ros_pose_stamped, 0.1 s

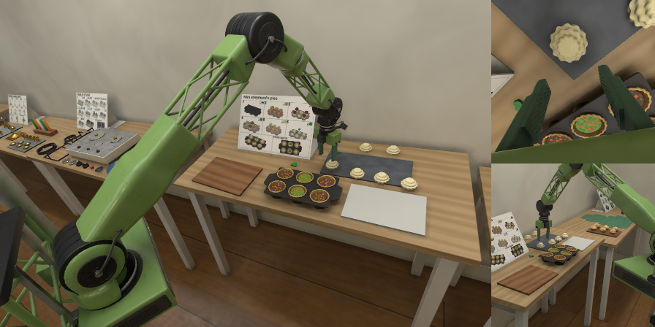R 969 156 80, -1 0 -100, 6 -100 0, 63. Base. Camera 264 -588 822, 32 75 -58, 85 -50 -18
pose: {position: {x: 0.9688, y: 0.1559, z: 0.0796}, orientation: {x: -0.999, y: -0.032, z: 0.004, w: 0.001}}
gripper: {position: 0.0631}
base: {forward: 0.0000, left: 0.0000, turn_left: 0.000}

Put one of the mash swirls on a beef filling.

pose: {position: {x: 0.9971, y: 0.1567, z: 0.0736}, orientation: {x: -0.999, y: -0.050, z: -0.001, w: 0.001}}
base: {forward: 0.0000, left: 0.0001, turn_left: 0.000}
